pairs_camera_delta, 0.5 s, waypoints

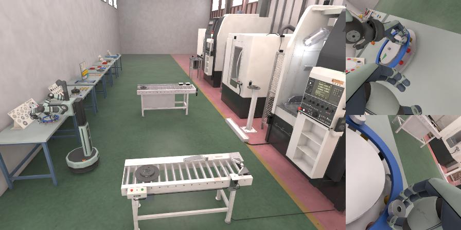R -1935 66 3212, -2 91 41, 69 -29 66, 23, tips 14 22 104, 20 58 105, 5 57 105, -9 36 47. L -1968 113 2954, -1 91 41, 13 41 -90, 35, tips 12 -16 104, 20 -63 105, 5 -63 105, -8 -34 55. Base. Camera 2307, 1 -91 -41

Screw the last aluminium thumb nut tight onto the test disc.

R: position x=-1 y=+0 z=+0 rotation rx=-0.1 ry=-9.5 rz=-4.2 grip=+4 thumb thumb_x=-1 thumb_y=-2 thumb_z=+0 index index_x=+0 index_y=+2 index_z=+0 middle middle_x=+0 middle_y=+2 middle_z=+0 ring ring_x=+0 ring_y=+0 ring_z=+0 | L: position x=+0 y=+0 z=+0 thumb thumb_x=+0 thumb_y=+1 thumb_z=+0 index index_x=+0 index_y=+0 index_z=-1 middle middle_x=+0 middle_y=+0 middle_z=-1 ring ring_x=+0 ring_y=+0 ring_z=+0 | base forward=+0 left=+0 turn_left=+0.0
